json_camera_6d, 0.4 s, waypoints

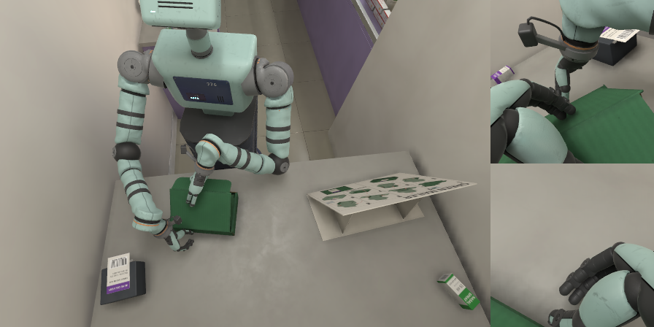R -202 275 828, 53 5 85, -5 100 -2, 16, tips 13 25 104, 17 54 105, 3 54 105. L -195 99 803, -38 34 86, 8 -92 40, 72, tips 13 3 105, 17 -80 105, 4 -84 105. Base. Camera 1713, -4 -43 -90
{"right": {"position": [-0.202, 0.275, 0.828], "rotation": [0.846, 0.032, -0.532, -0.053, 0.998, -0.024], "gripper": 0.016, "thumb": [0.013, 0.025, 0.104], "index": [0.017, 0.054, 0.105], "middle": [0.003, 0.054, 0.105]}, "left": {"position": [-0.195, 0.099, 0.803], "rotation": [-0.921, -0.219, -0.323, 0.079, -0.915, 0.395], "gripper": 0.072, "thumb": [0.013, 0.003, 0.105], "index": [0.017, -0.080, 0.105], "middle": [0.004, -0.084, 0.105]}, "base": [0.000, 0.000, 0.000]}

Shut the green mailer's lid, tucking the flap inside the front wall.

{"right": {"position": [-0.202, 0.274, 0.828], "rotation": [0.846, 0.033, -0.532, -0.054, 0.998, -0.024], "gripper": 0.017, "thumb": [0.012, 0.024, 0.105], "index": [0.017, 0.054, 0.105], "middle": [0.003, 0.054, 0.105]}, "left": {"position": [-0.195, 0.100, 0.808], "rotation": [-0.917, -0.259, -0.305, 0.083, -0.868, 0.490], "gripper": 0.061, "thumb": [0.013, -0.006, 0.106], "index": [0.017, -0.076, 0.106], "middle": [0.004, -0.083, 0.105]}, "base": [0.000, 0.000, -0.001]}
